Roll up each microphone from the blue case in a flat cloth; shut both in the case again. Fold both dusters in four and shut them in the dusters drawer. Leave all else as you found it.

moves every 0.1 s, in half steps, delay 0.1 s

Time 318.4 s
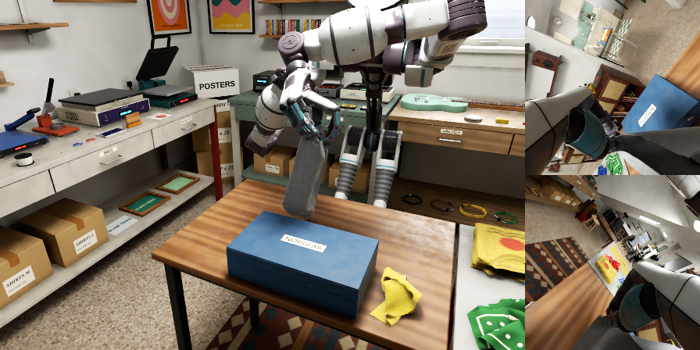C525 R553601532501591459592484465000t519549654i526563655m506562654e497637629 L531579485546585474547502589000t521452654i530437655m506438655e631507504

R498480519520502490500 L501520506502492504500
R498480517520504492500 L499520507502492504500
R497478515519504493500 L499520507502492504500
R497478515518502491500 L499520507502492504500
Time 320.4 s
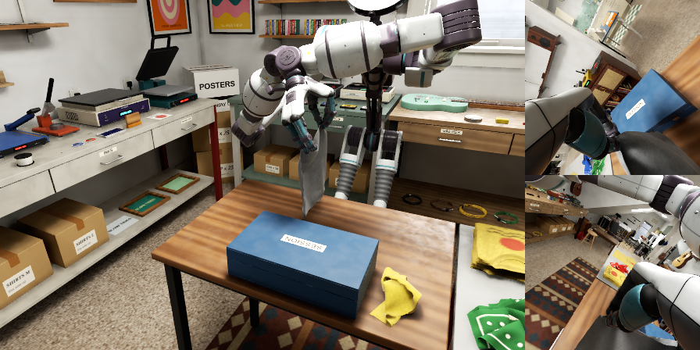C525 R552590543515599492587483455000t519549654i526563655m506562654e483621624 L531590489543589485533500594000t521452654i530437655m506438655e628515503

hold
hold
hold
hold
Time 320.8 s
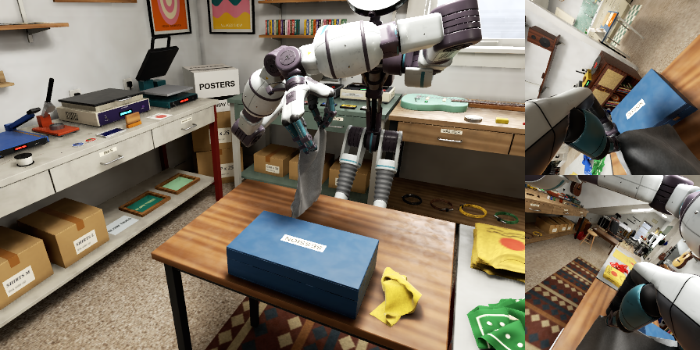C525 R552590543515599492587483455000t519549654i526563655m506562654e483621624 L531590489543589485533500594000t521452654i530437655m506438655e628515503

hold
hold
hold
hold
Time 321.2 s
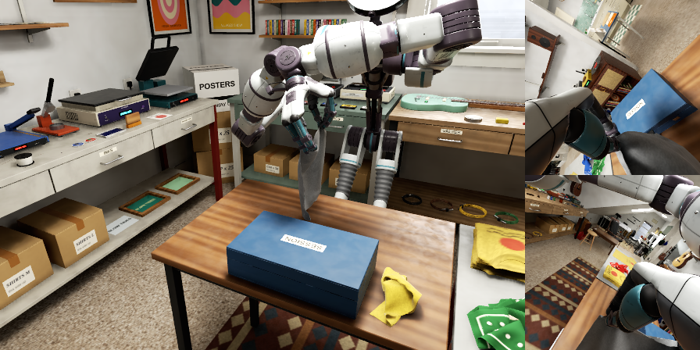C525 R552590543515599492587483455000t519549654i526563655m506562654e483621624 L531590489543589485533500594000t521452654i530437655m506438655e628515503

hold
hold
hold
hold
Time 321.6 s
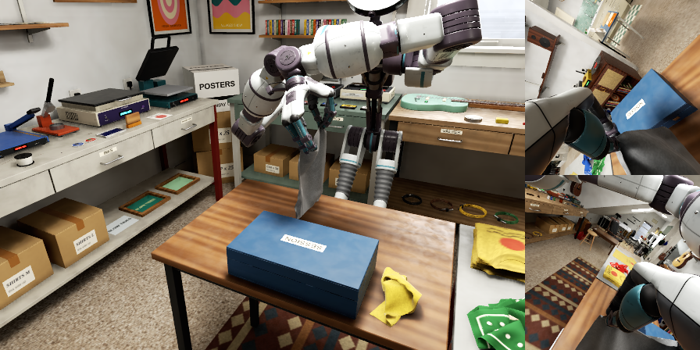C525 R552590543515599492587483455000t519549654i526563655m506562654e483621624 L531590489543589485533500594000t521452654i530437655m506438655e628515503

hold
hold
hold
hold
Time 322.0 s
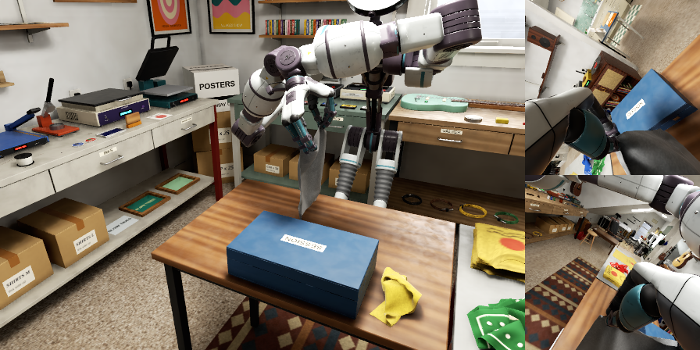C525 R552590543515599492587483455000t519549654i526563655m506562654e483621624 L531590489543589485533500594000t521452654i530437655m506438655e628515503

hold
hold
hold
hold
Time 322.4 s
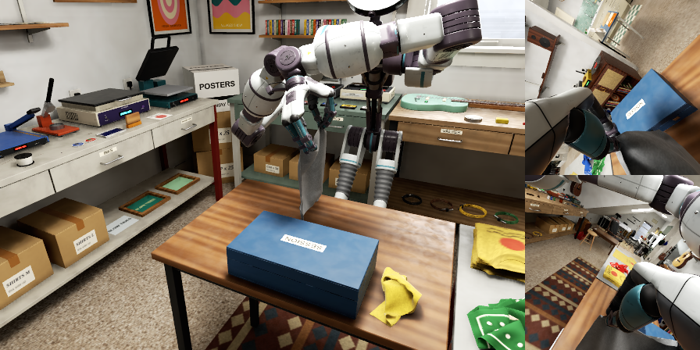C525 R552590543515599492587483455000t519549654i526563655m506562654e483621624 L531590489543589485533500594000t521452654i530437655m506438655e628515503

hold
hold
hold
hold
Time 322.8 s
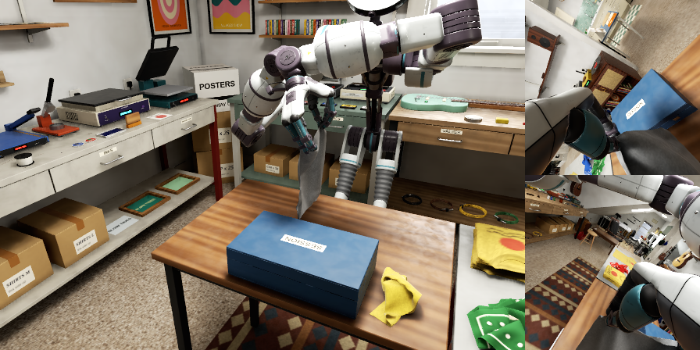C525 R552590543515599492587483455000t519549654i526563655m506562654e483621624 L531590489543589485533500594000t521452654i530437655m506438655e628515503

hold
hold
hold
hold
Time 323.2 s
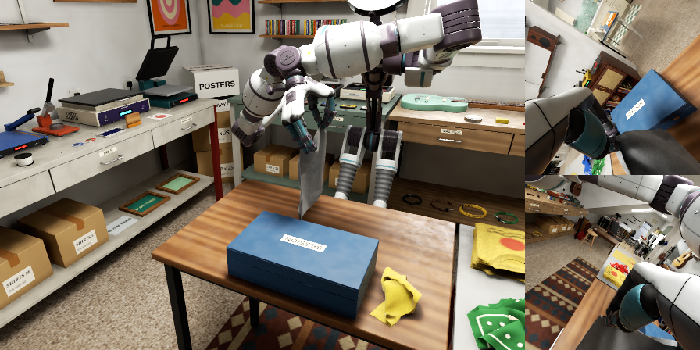C525 R552590543515599492587483455000t519549654i526563655m506562654e483621624 L531590489543589485533500594000t521452654i530437655m506438655e628515503

hold
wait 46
R501502502 L497502504
R504506503 L497506506
R506514508501500502500 L493512513
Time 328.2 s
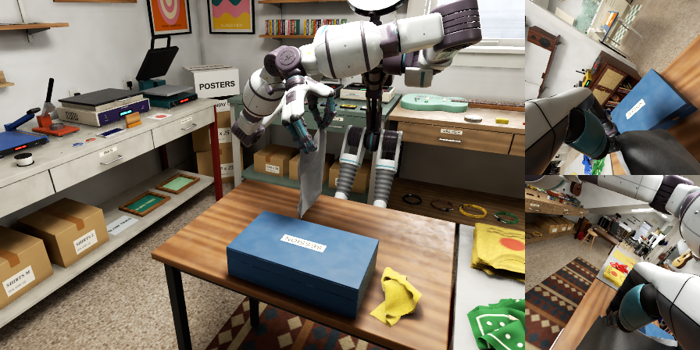C525 R552590543515599492587483455000t519549654i526563655m506562654e483621624 L531590490543589485533500594000t521452654i530437655m506438655e628515503

R508520512502500504500 L490516516
R507524514 L486522521501500502500
R506526515502500504500 L484524522
R498528514 L481526521501500502500
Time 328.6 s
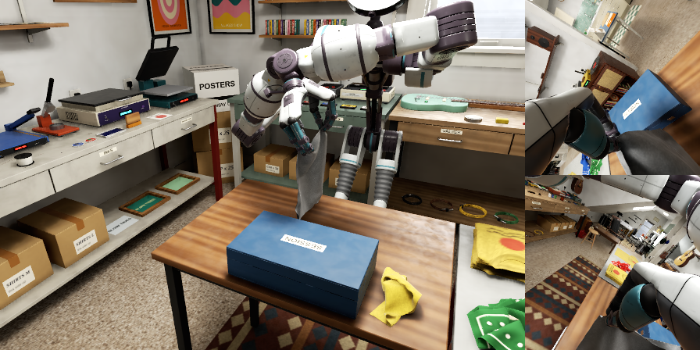C525 R553594545514599493588485454000t519549654i526563655m506562654e483623627 L529593493542589485533500594000t521452654i530437655m506438655e626517503

R490528516 L481524519501500502500
R481526516 L479526520501502502500e479508507
R478526518 L478526518501502502500
R477522516 L475524517501504502500
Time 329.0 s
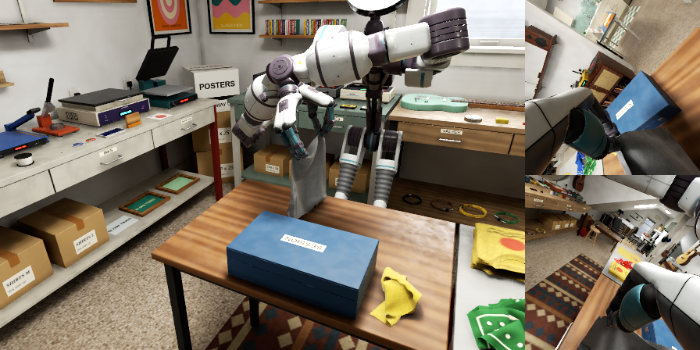C525 R552600548513599494588486454000t519549654i526563655m506562654e482625633 L526599497541590486534500594000t521452654i530437655m506438655e621520504

R477524516 L475526517
R476522515 L476522515499504503500
R473524514 L476522515500502504500
R472522515 L474522516
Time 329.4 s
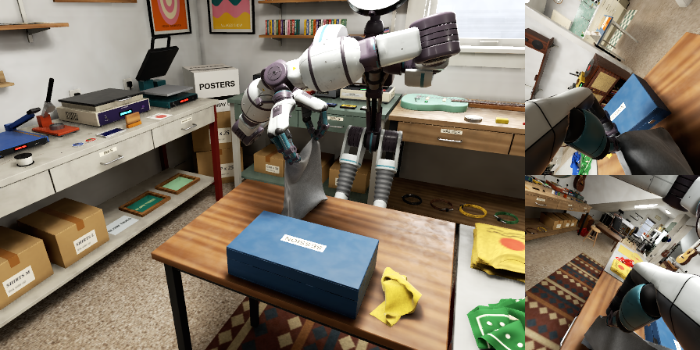C525 R547604551513599494588486454000t519549654i526563655m506562654e481626641 L521604500540590485536500593000t521452654i530437655m506438655e617523505

R472522515 L472522516501502502500
R472520515e500506534 L472520515501502502500
R472520515 L472522515501502502500
R473520514 L472522515502502504500e474510511
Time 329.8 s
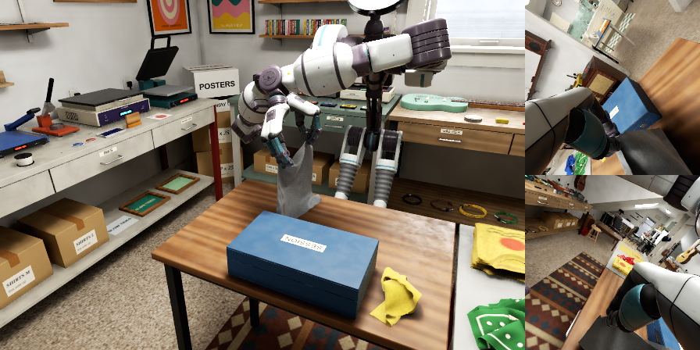C525 R541608554513599494588486454000t519549654i526563655m506562654e481626649 L515608503538591485537500593000t521452654i530437655m506438655e612526506

R472520515 L472522515
R472522515 L472520516499502503500
R472522516 L472522516499502503500
R472520515 L472520515
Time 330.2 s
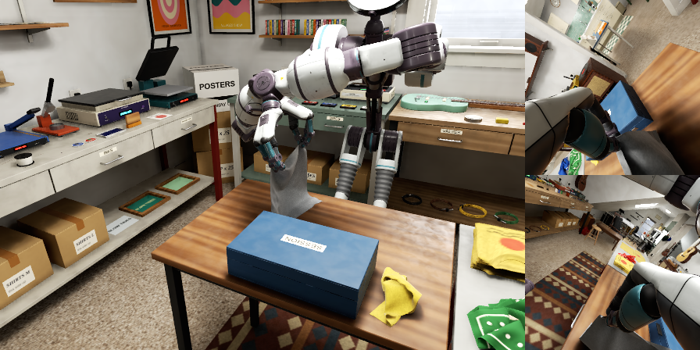C525 R536613557513599494588486454000t519549654i526563655m506562654e480627657 L509612506537592485538500593000t521452654i530437655m506438655e607529509

R473520514 L472522515501502502500
R473522514 L473522514501502502500
R473522514 L473522514502502504500
R472520515 L472520515502502504500e480532508
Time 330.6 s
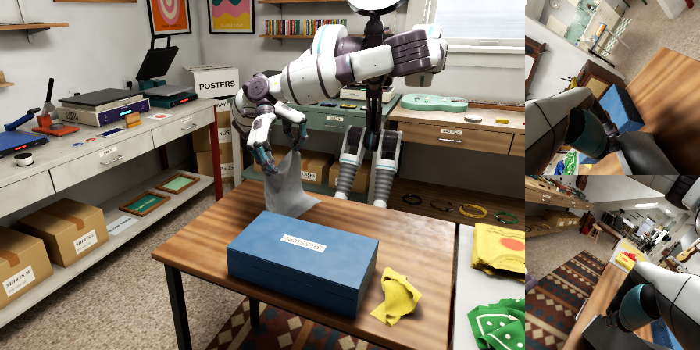C525 R530617560513599494588486454000t519549654i526563655m506562654e480626664 L504617509536592485539500592000t521452654i530437655m506438655e602533511

R472520515 L472522516e485550506
R472522515 L472522515499502503500e487560505
R472522515 L472522515499502503500e488562506
R472522516 L472522515501502502500e484564508
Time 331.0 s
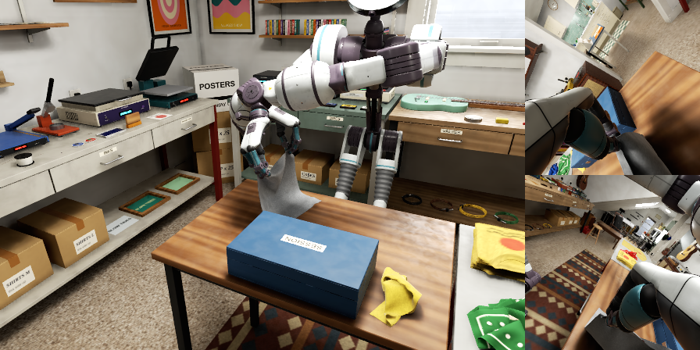C525 R524621563513599494588485454000t519549654i526563655m506562654e480626670 L498621512534593485540500592000t521452654i530437655m506438655e598541512

R472518515 L472522516501502502500e485564510
R473522514 L474522516499502503500e488562511
R472520512 L473520514499502503500e488558515
R475518513 L475520513499502503500e486550516
